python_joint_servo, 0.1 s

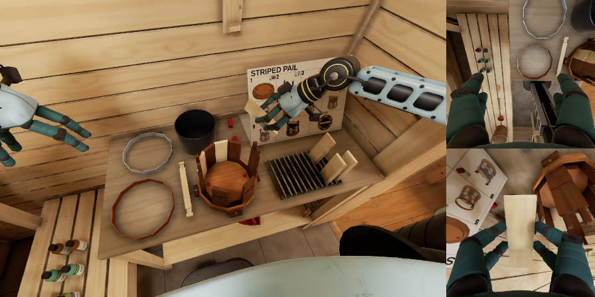R joints 89 81 -95 114 -76 51 62, 489 -254 1047, 34 49 -80, -81 58 0, 40, tips 18 -28 131, 19 28 131, -19 28 131, -19 -28 131. L joints 116 62 -100 109 106 -98 137, 434 264 1153, 0 0 -100, 0 -100 0, 112, tips 19 66 131, 19 -66 131, -19 -66 131, -19 66 131. Torso joints 771. Base. Head -15 54. Camera 124 -20 1461, 56 -15 -81, -26 -96 0
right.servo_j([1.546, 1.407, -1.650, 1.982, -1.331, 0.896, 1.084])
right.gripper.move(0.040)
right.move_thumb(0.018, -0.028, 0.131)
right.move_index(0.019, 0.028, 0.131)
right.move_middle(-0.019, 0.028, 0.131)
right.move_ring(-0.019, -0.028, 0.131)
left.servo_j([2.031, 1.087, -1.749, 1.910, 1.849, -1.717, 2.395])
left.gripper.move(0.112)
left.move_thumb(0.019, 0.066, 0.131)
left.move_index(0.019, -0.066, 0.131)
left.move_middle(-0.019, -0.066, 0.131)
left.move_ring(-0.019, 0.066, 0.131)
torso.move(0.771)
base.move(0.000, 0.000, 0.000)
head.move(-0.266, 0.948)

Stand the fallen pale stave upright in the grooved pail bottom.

right.servo_j([1.493, 1.389, -1.588, 1.901, -0.959, 0.866, 0.640])
right.gripper.move(0.025)
right.move_thumb(0.018, -0.022, 0.130)
right.move_index(0.019, 0.020, 0.129)
right.move_middle(-0.019, 0.020, 0.129)
right.move_ring(-0.019, -0.019, 0.129)
